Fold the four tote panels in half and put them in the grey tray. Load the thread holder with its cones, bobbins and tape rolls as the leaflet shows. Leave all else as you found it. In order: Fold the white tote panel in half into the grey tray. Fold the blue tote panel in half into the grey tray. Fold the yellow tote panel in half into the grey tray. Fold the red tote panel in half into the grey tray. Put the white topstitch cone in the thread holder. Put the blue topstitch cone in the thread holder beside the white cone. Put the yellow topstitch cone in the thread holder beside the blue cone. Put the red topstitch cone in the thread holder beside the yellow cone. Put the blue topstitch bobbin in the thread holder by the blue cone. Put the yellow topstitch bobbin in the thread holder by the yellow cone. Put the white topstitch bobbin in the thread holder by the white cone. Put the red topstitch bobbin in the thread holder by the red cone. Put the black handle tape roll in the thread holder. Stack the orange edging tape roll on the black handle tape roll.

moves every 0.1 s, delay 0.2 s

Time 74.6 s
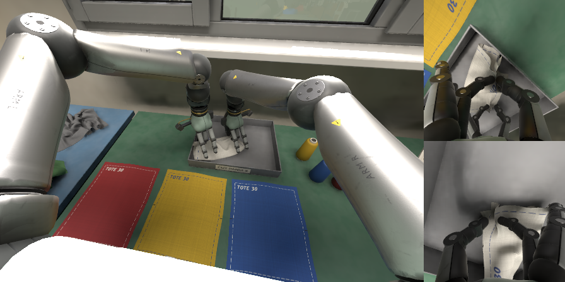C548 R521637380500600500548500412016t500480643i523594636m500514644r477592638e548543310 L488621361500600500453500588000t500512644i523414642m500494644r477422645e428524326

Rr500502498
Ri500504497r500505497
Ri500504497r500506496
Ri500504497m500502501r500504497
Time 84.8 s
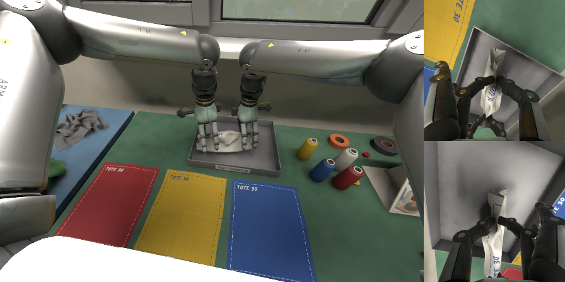C548 R531614364500600500518500402000t500493644i523578645m500511645r477577645e574521304 L494608359500600500481500598000t500512644i523414642m500494644r477422645e432514322

R510490487499509500500e511490493 L507495498500509500500
R510491487499509500500e510488492 L507496497500509500500
R510492486500509500500e512493493 L507497498500509500500
R509494485500510500500 L507498498500510500500
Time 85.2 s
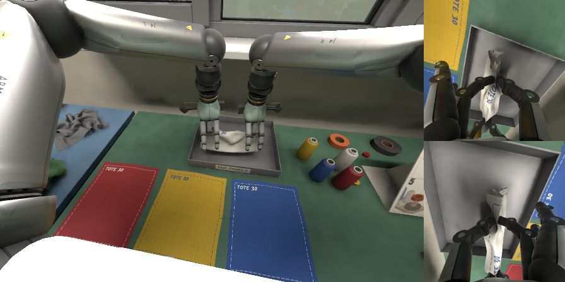C548 R536610359500600500504500400000t500493644i523578645m500511645r477577645e580516300 L496606359500600500495500600000t500512644i523414642m500494644r477422645e435513322

R508495487500510500500 L507498498500510500500
R507496488500509500500 L506498498500509500500
R505497489500507500500 L504499498500507500500
R504498492500505500500e504496497 L503500498500505500500
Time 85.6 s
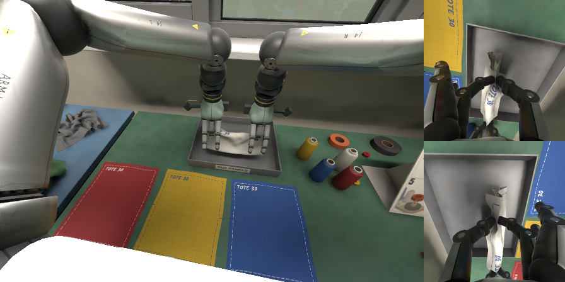C548 R540607354500600501490501401000t500493644i523578645m500511645r477577645e587515297 L500605358500600500510500600000t500512644i523414642m500494644r477422645e438512322

R502498495500503500500e500496498 L502499499500503499500
Re498499500
R500500498
hold
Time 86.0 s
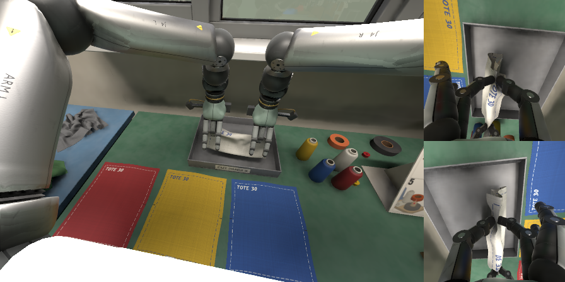C548 R541606351500600501483501401000t500493644i523578645m500511645r477577645e588514296 L501605358500600500516500599000t500512644i523414642m500494644r477422645e439512322

hold
L500500498
hold
hold
R499500500
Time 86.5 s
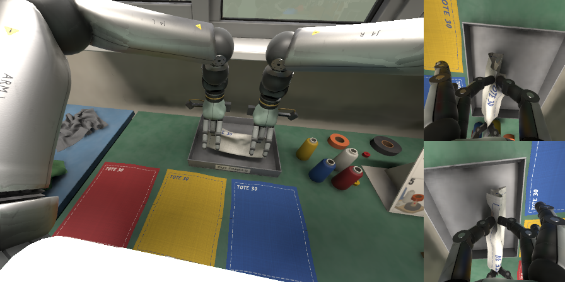C548 R541606351500600500483500401000t500493644i523578645m500511645r477577645e588514296 L501605358500600500516500599000t500512644i523414642m500494644r477422645e439512322

hold
R499499499
hold
hold
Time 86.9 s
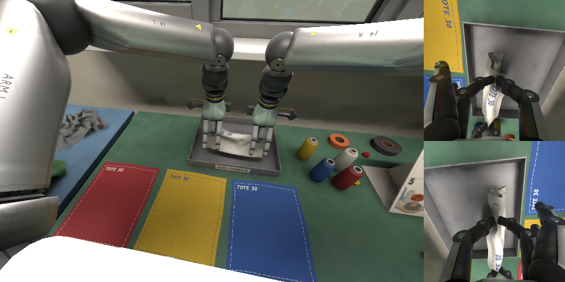C548 R541607351500600500483500401000t500493644i523578645m500511645r477577645e588514296 L501605358500600500516500599000t500512644i523414642m500494644r477422645e439512322

hold
R500502499 L499502499
R500504499 L499505500
R500507500 L500509501501501501500
R501509501500501500500 L501511502
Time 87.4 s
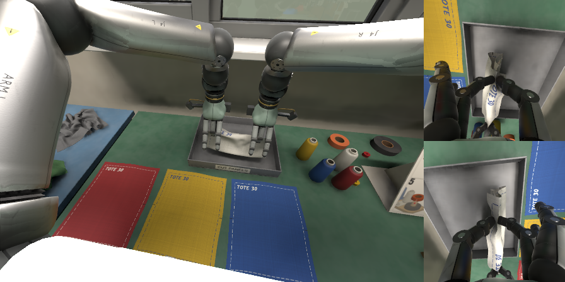C548 R541607351500600500483500401000t500493644i523578645m500511645r477577645e588514296 L501606358500600500516500599000t500512644i523414642m500494644r477422645e438512322

R501510502 L501512503
R501510504500500500500 L500512504
R500511506 L500511506
R501510509 L501510509
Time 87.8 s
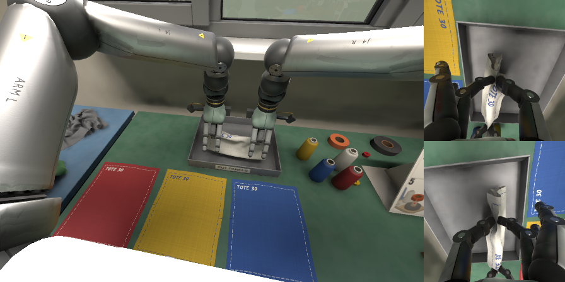C548 R541612352500600500483500402000t500493644i523578645m500511645r477577645e587517298 L501611360499600500517500599000t500512644i523414642m500494644r477422645e440515323

R502509511 L502510511
R502510511 L502509511
R502510511 L502510511
R501509510 L501510510
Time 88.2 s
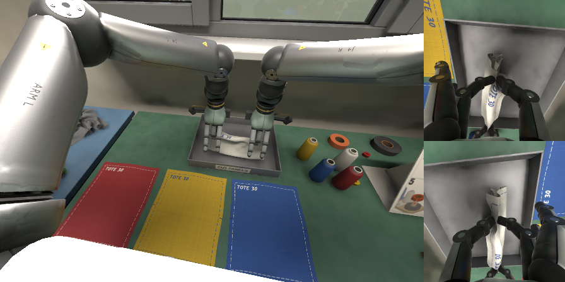C548 R542616357500600500483500401000t500493644i523578645m500511645r477577645e585521301 L502616364499600500517500599000t500512644i523414642m500494644r477422645e444519325

R501510510 L501510510
R502510510 L501510509
R502510509 L502510509
R502510509 L502510510
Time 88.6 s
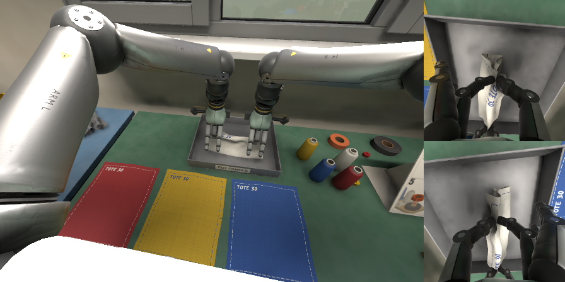C548 R543621362500600500483500402000t500493644i523578645m500511645r477577645e582524303 L503621369500600500517500599000t500512644i523414642m500494644r477422645e447523326

R502510510 L501510510
R502510510 L501510510
R501509510 L501510510
R502509511 L501509510
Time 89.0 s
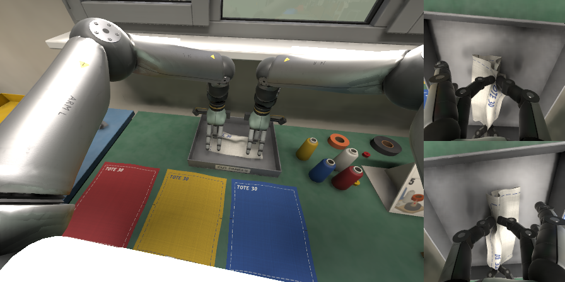C548 R544626367500600500483500401000t500493644i523578645m500511645r477577645e578528305 L504625374500600500517500599000t500512644i523414642m500494644r477422645e451527327

R502509510 L502508510
R502509510 L502509510
R501508510 L502508510e512518502
R501507508 L501507508e513515501
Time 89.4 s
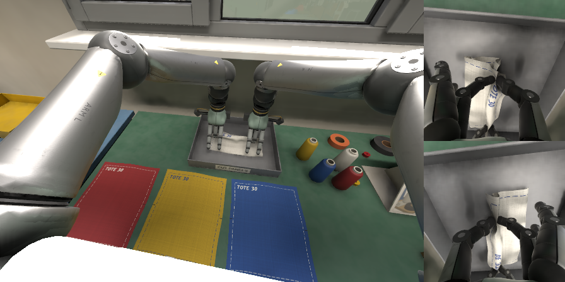C548 R545630372500600500483500401000t500493644i523578645m500511645r477577645e574532307 L504630379500600500517500599000t500512644i523414642m500494644r477422645e456532327

R501505507 L500505506e512512500
R501503504 L501503504e511508499
R501500501 Le507507500
hold
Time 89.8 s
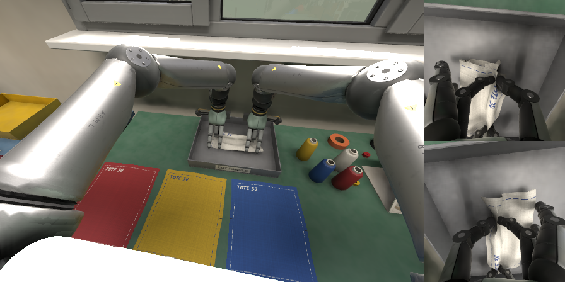C548 R545634376500600500483500401000t500493644i523578645m500511645r477577645e571536308 L505633383500600500517500599000t500512644i523414642m500494644r477422645e459536328

hold
hold
hold
hold
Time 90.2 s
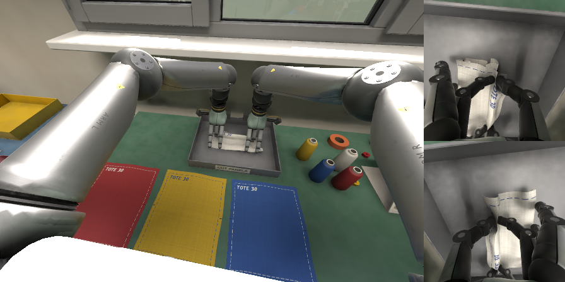C548 R545634376500600500483500401000t500493644i523578645m500511645r477577645e570536309 L505634384500600500517500599000t500512644i523414642m500494644r477422645e459537328

L498500499
hold
hold
L499499498
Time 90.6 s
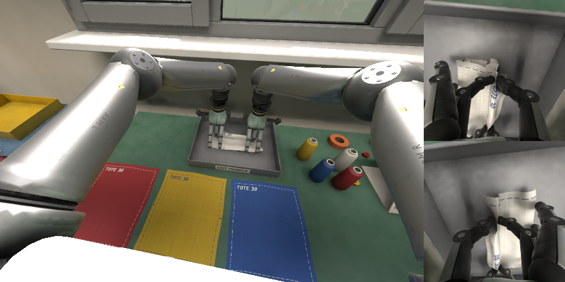C548 R545634376500600500483500401000t500493644i523578645m500511645r477577645e570536309 L505634384500600501517500599000t500512644i523414642m500494644r477422645e459537328

hold
hold
R500500499t500518490i500501500m500471484r500501500 L500499499t500482490i500497498m500526484r500499500
R500500500t500507495i500508496m500483491r500509496 Lt500491495i500496497m500514492r500492496
R500500500t500490500i500514492m500503499r500517491 L500499500t500507500i500489492m500493500r500483490
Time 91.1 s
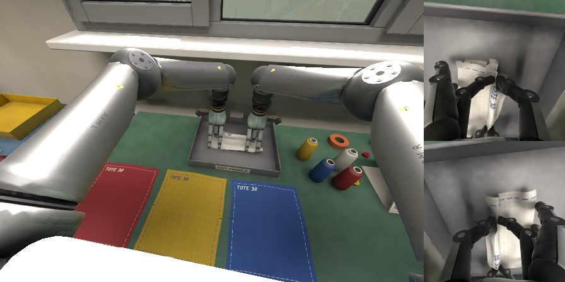C548 R545634376500600500483500401000t500493644i523578645m500511645r477577645e570536309 L505634384500600501517500599000t500512644i523414642m500494644r477422645e459537328

R500499500t500480501i500518489m500514501r500519488 L500499500t500515501i500484487m500481502r500482489
R500499501t500478502i500516489m500518502r500517488 L500499501t500517502i500484487m500478503r500487491
R501498502t500483501i500513491m500515502r500509493 L500498502i500489491m500483503r500489491e509509499
R501498502t500492500m500506501r500506495 L501498502t500507501m500493501r500495496e509510499
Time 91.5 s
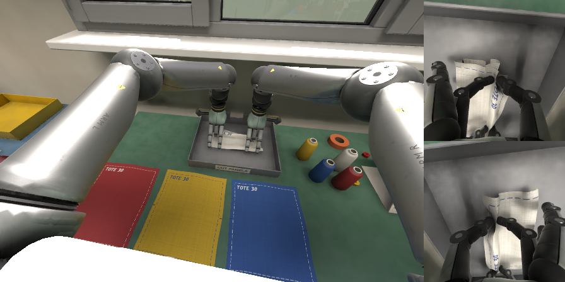C548 R545635377500600500483500401015t500483644i523593637m500516645r477594636e569536309 L505634384500600500517500599016t500519644i523405636m500485645r477405636e460537328

R501498502t500498500 L500499501t500502500r500494495
R500498501501499500500 L500498501i500499499
R500497500502499500500 L500497501502500500500
R500495500503500499500 L500495500504500499500
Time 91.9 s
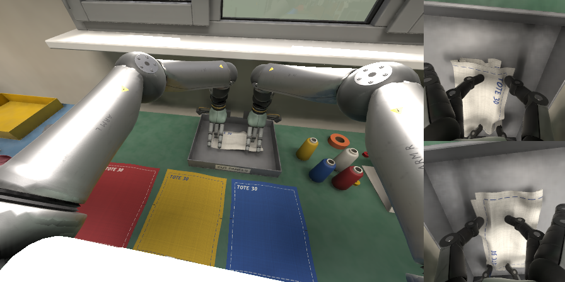C548 R546634378500600500483500401037t500472645i523602629m500526646r477602630e568536309 L505633386500600500517500599036t500528645i523397629m500474647r477399631e461539328

R500493499504500499500 L499492499504500499500
R500490498506500499500 L498490498505500499500
R500487497507500499500 L499487497506500499500
R499483496507500499500 L500483495507500499500
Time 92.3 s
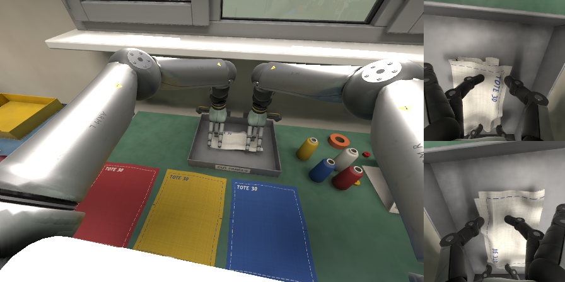C548 R546631379501600505484505402036t500472645i523603629m500526646r477602630e573533308 L506631386501600506517494598036t500527645i523398630m500474647r477398630e456535328

R499480493506500499500 L499480493507500499500
R498478487505500499500 L497478487506500499500
R497477480504500500500 L497477481504500499500
R496477474 L497477475
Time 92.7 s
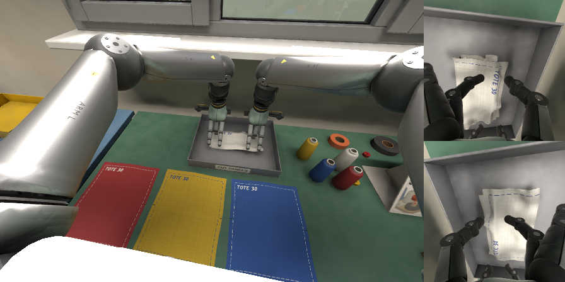C548 R545624377503599515484516403036t500472645i523603629m500526646r477602630e580526304 L505623384502599516517484597036t500527645i523398630m500474647r477398630e447528328

R497478469499500500500 L497477469499500500500
R498480465497500500500 L497480464497500500500e490481494
R497484463495500501500 L497484463495500501500
R499489465495501501500 L499488465494500501500
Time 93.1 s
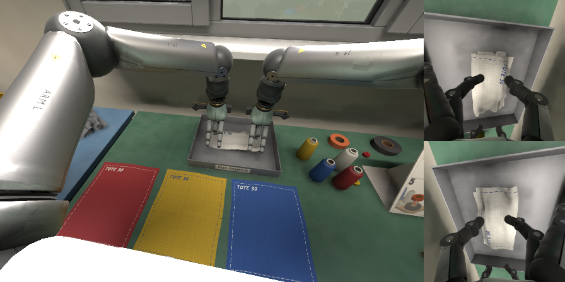C548 R544614366503598517484517403036t500472645i523603629m500526646r477602630e589519298 L504614373503598518517482597036t500527645i523398630m500474647r477398630e439520325

R501493470495500501500 L501492471495500501500
R501496483 L500496483
R500498494498500500500
L500500499499500500500
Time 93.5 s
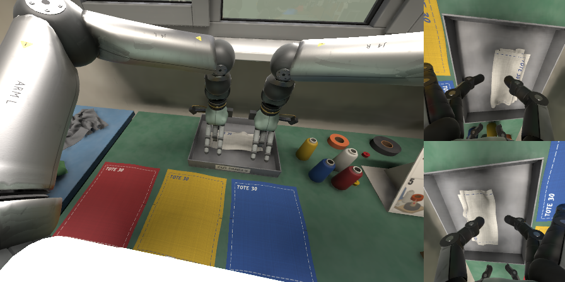C548 R544610352501599511484511402036t500472645i523603629m500526646r477602630e594516295 L504610359501599511517489598036t500527645i523398630m500474647r477398630e437517324

hold
hold
R500501502 L499501501
R500503506 L499503505499500500500
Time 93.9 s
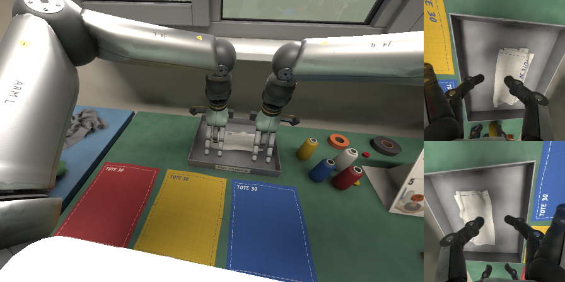C548 R544610352502599510483510402036t500472645i523603629m500526646r477602630e594516294 L504610359501599510517490598036t500527645i523398630m500474647r477398630e437517324

R501506509499500500500 L499506510
R501507512498500500500 L500508513499500500500
R501509514498500500500 L500511513498500500500
R502511514498500500500 L500512513498500500500
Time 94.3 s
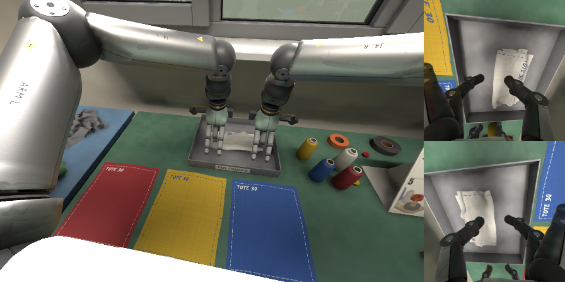C548 R544612355502600509483509402036t500472645i523603629m500526646r477602630e591518297 L503612362501600509517491598036t500527645i523398630m500474647r477398630e439519325

R502512513 L499513512498500500500
R501512512499500500500 L500513512498500500500
R501513510498500500500 L500514510498500500500
R501514509498500501500 L500514509498500500500
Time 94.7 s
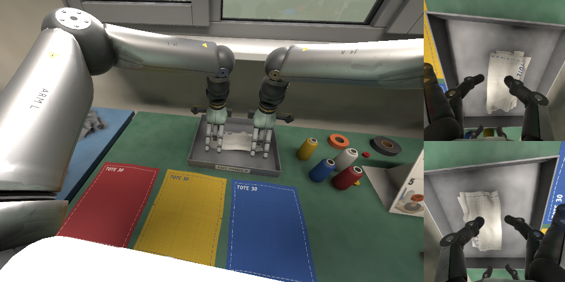C548 R545618361501600506483506402036t500472645i523603629m500526646r477602630e586523301 L504618368501600505517495598036t500527645i523398630m500474647r477398630e443524327

R501515508498500501500 L500515507498500501500
R502516508 L500516506498500501500
R502517505498501500500 L500517505
R500517503 L500517503499500500500
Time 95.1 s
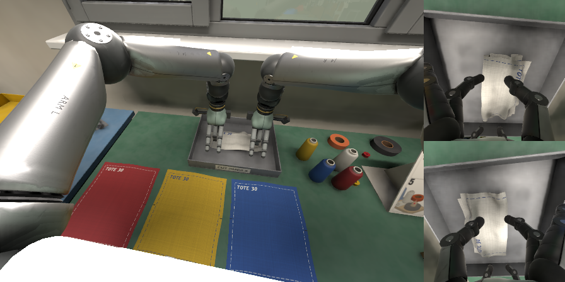C548 R546624366500600502483502401036t500472645i523603629m500526646r477602630e582528304 L504624372500600501517499599036t500527645i523398630m500474647r477398630e448529328

R500516501499500500500 L499516501499500500500
R500514500 L499513499
R500511499 L500510498
R500507499 L500507498
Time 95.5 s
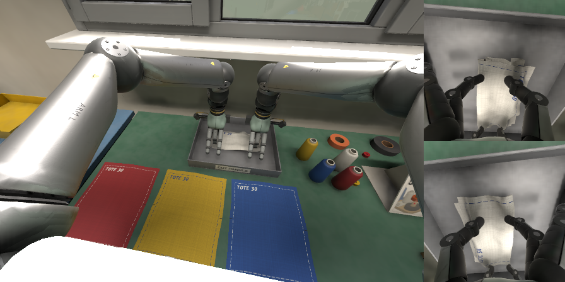C548 R546632367500600499483499401036t500472645i523603629m500526646r477602630e580533306 L504632374500600499517501599036t500527645i523398630m500474647r477398630e450534329

R500504498 L500503499
hold
hold
hold
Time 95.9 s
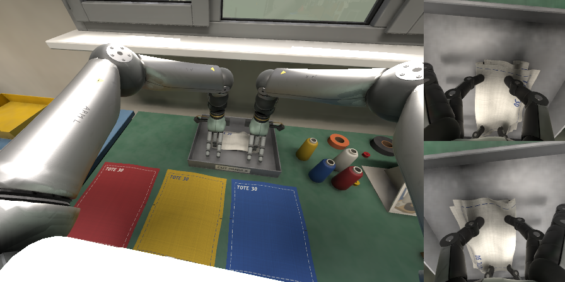C548 R546635367500600500483500401036t500472645i523603629m500526646r477602630e580534306 L504635374500600500517500599036t500527645i523398630m500474647r477398630e450536329

hold
R500500499 L500501499
R500502499 L500503499
R500503499 L499503499
R499503499 L499503498
R499503499 L499504498
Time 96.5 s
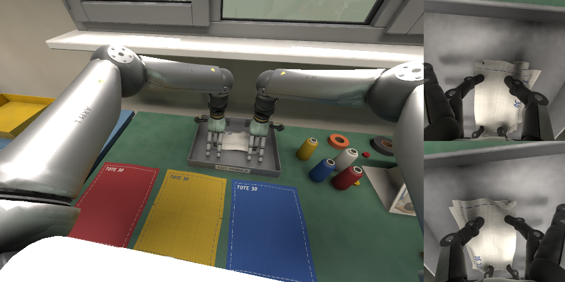C548 R546636367500600500483500401036t500472645i523603629m500526646r477602630e580535306 L504636374500600500517500599036t500527645i523398630m500474647r477398630e450536329

R500503499
R500504499 L499503499
hold
R500503499
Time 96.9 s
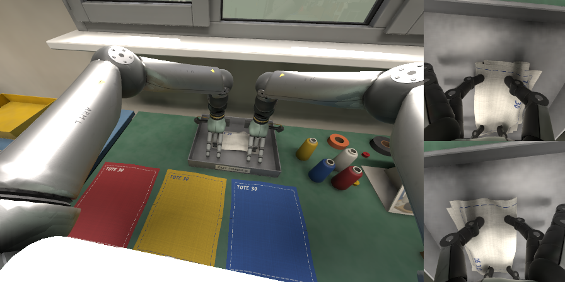C548 R546637368500600500483500401036t500472645i523603629m500526646r477602630e580536307 L504636374500600500517500599036t500528645i523398630m500474646r477398630e451537330

Lm500500501
Rm500500501 Lt500501501
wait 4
Rt500502500m500499501 Lt500497500m500502500
Rt500504500m500496500 Lt500495500m500505500
hold
R500502499t500504500m500496500 Lt500495500m500505500
Rt500504500m500496500 L499503498t500495500m500505500
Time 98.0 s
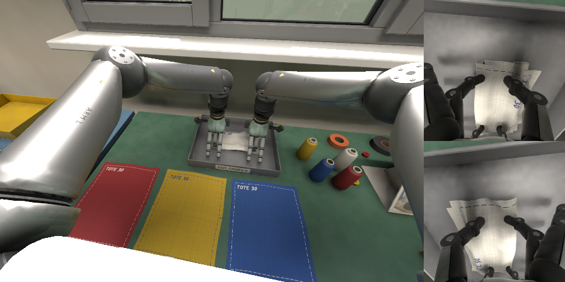C548 R546637368500600500483500401032t500475645i523603629m500524646r477602630e579536307 L504636375500600500517500599030t500525645i523398630m500477646r477398630e451537330

R500503499t500504501 Lt500495500
Rt500504500m500497501 Lt500495500m500504500
Rt500504500m500497501 Lt500495500m500504500
R500503498t500505500m500496501 Lt500495500m500504500
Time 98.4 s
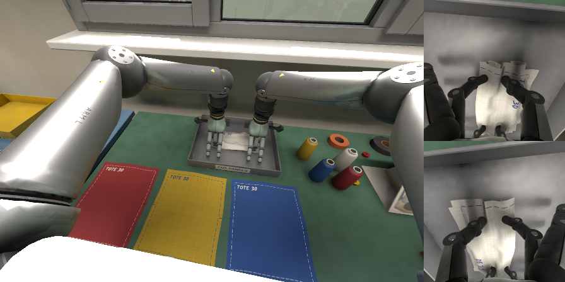C548 R546637368500600500483500401026t500478645i523603629m500521646r477602630e580536307 L504636375500600500517500599021t500520645i523398630m500482646r477398630e451536330

Rt500505500m500496500 Lt500495500m500504500
Rt500505500m500496500 Lt500496500m500504500
Rt500505500m500496500 L499504498t500496500
Rt500505500 Lt500496500m500504500
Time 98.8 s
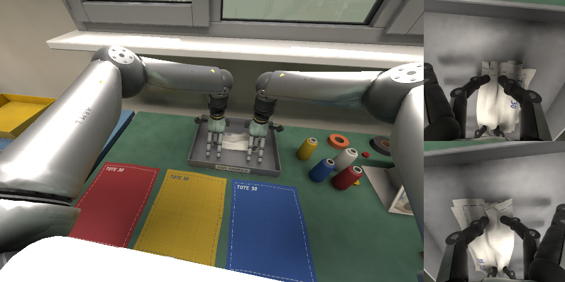C548 R546637368500600500483500401018t500482645i523603629m500518646r477602630e580536307 L504636375500600500517500599012t500515645i523398630m500486646r477398630e451537330

Rt500505500m500496500 L499503498t500496500
Rt500505500 Lt500496500m500504500
Rt500505500m500496500 Lt500501500m500504500
Lm500504500
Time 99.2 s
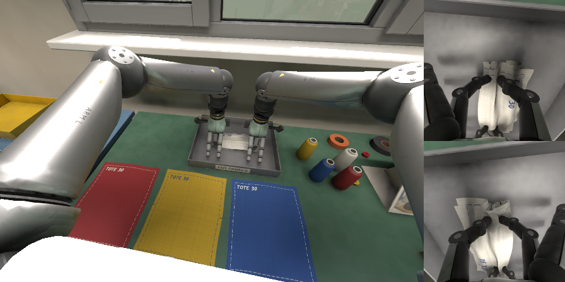C548 R546637368500600500483500401010t500487645i523603629m500515646r477602630e580536307 L504636374500600500517500599007t500512645i523398630m500487646r477398630e451537330

Rt500505500 Lt500502500m500505500
Rt500505500m500496500 Lt500499500m500502500
Rt500505500 Lt500490496i500502502m500514493r500502501
Rt500501500m500499500 Lt500482492i500505504m500526486r500505504
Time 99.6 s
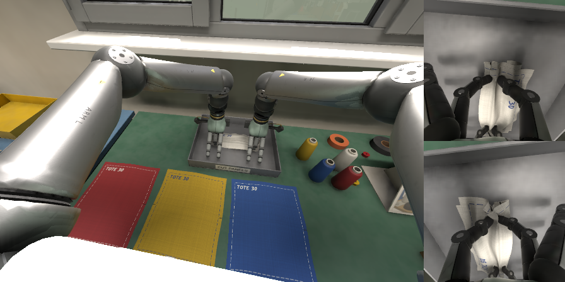C548 R546637368500600500483500401005t500490645i523603629m500514646r477602630e580536307 L504636374500600500517500599007t500514645i523398630m500489647r477398630e451537330

Rt500510495i500497502m500485494r500499501 Lt500477488i500506505m500532480r500506505
R500503498t500518490i500494505m500473486r500496504 Li500506505m500528482r500506505
Rt500523487i500494505m500466481r500492506 Lt500480490i500506505m500528483r500506505
Ri500494505m500469482r500492506 L499503498i500506505r500507505
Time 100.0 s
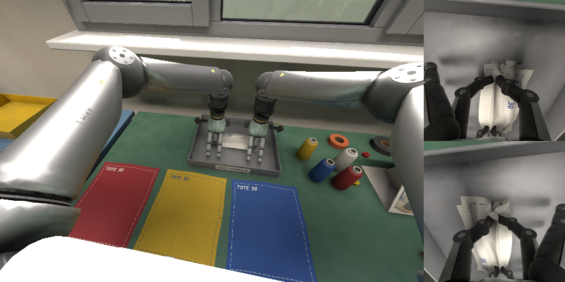C548 R546637368500600500483500401000t500493644i523600631m500511645r477601630e580536307 L504636374500600500517500599000t500511644i523403634m500493645r477403634e451537330

Rt500521488i500494505r500494505 Li500507505r500507505
Ri500493505r500493504 Lr500507504
R501503498i500493504r500493504 Lr500506504
Ri500493504r500493504 Li500502501r500505503
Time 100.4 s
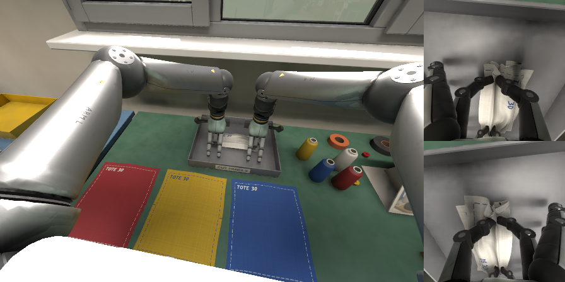C548 R546637368500600500483500401000t500493644i523593637m500511645r477593637e580536307 L504636374500600500517500599000t500511644i523410639m500493645r477411640e451537330

Ri500493504r500493504 Li500502501r500505503
Ri500493504r500493504 L499504499i500503501r500502501
Ri500493504r500493504 Li500504502r500501501
Rr500494503 L499503498i500504502r500501500
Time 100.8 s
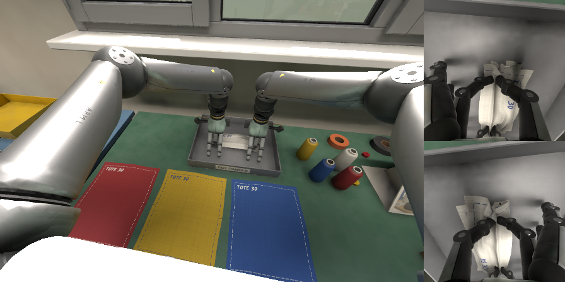C548 R546637368500600500483500401000t500493644i523584642m500511645r477584642e580536307 L504636374500600500517500599000t500511644i523413641m500493645r477417643e451537330

R500504499i500496502 Li500505503r500501500
Li500505502r500499499
Lr500501500
R501503498 Li500502501r500503501
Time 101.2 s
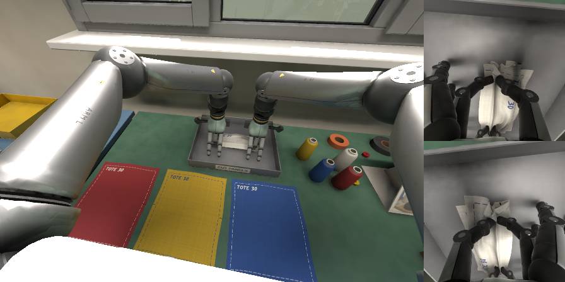C548 R546637368500600500483500401000t500493644i523579645m500511645r477578645e580536307 L504636374500600500517500599000t500511644i523418644m500493645r477417643e451537330

Ri500499500 Li500502501
Lr500504501
hold
Lr500502501
R500502498
R500499498 L499500499
R500495498501500500500 L499495499
R501489499 L499490499501500500500
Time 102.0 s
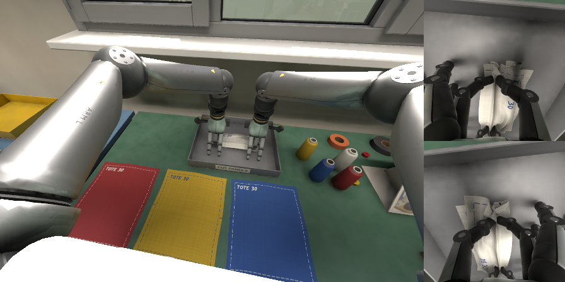C548 R546637368500600500483500401000t500493644i523578645m500511645r477578645e580536307 L504636374500600500517500599000t500511644i523422645m500493645r477422645e451537330

R501483499501500500500 L500485499502500500500
R499481498502500499500 L501481500502500500500
R499481499502500499500 L500480501502500500500
R500480500502500500500 L500481501502500500500
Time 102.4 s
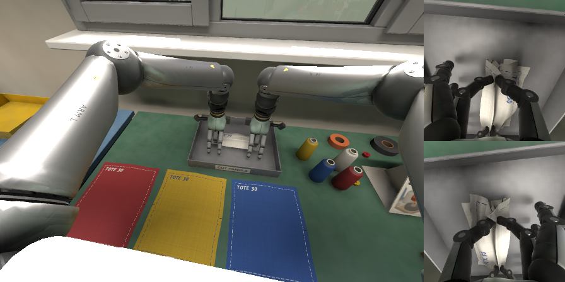C548 R546631367501600502483502401000t500493644i523578645m500511645r477578645e581532305 L504630374500600502517498599000t500510644i523422645m500493645r477423645e450533329

R500480500503500500500 L500481502504499499500
R501480502506500499500 L500480503506499499500
R500480503508500498500 L501479504507500499500
R501479505508500498500 L501480506508500499500
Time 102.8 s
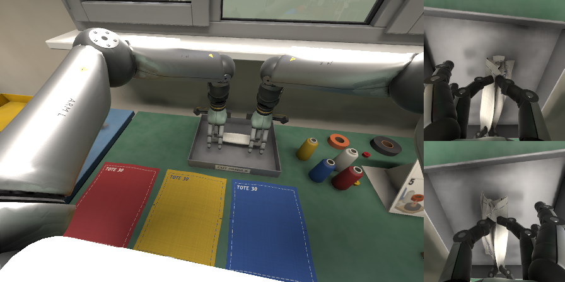C548 R546623368501600508483508402000t500493644i523578645m500510645r477578645e584526303 L505622376501600508516492598000t500510644i523422645m500493645r477423645e447528328

R501481507508500499500 L501481508508500498500
R501485510508500499500 L501485508508500498500
R501489510508500499500 L501489509508500499500
R502492511509500498500 L502492511509500499500
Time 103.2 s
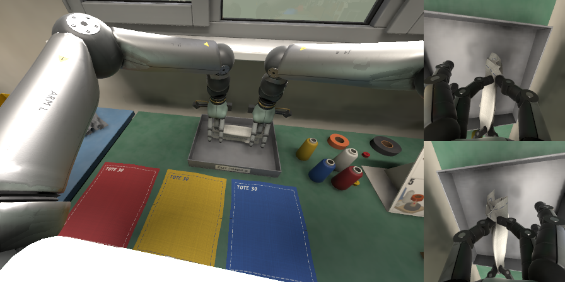C548 R547615372504598520483520403000t500493644i523578645m500510645r477578645e587522300 L505614380503598520516480597000t500511644i523422645m500493645r477423645e443523327

R502495511510500498500 L502495511510500498500
R502497512510500499500 L502497512510500498500
R502497515510500499500 L502497515510500498500
R503498516510500498500 L502498517510500499500
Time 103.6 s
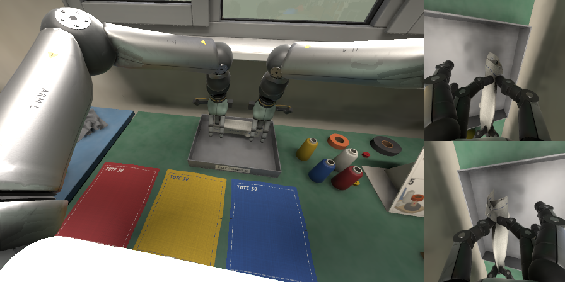C548 R548612378506594534484534407000t500493644i523578645m500510645r477578645e589521299 L506612386506594533515466593000t500511644i523422645m500493644r477423645e441522326

R503498518510500498500 L503498518510500499500
R503499517509500498500e497502502 L503498516509500498500
R503499515508500498500 L502499515508501498500
R502498512506500499500 L501500512506500499500t500480489
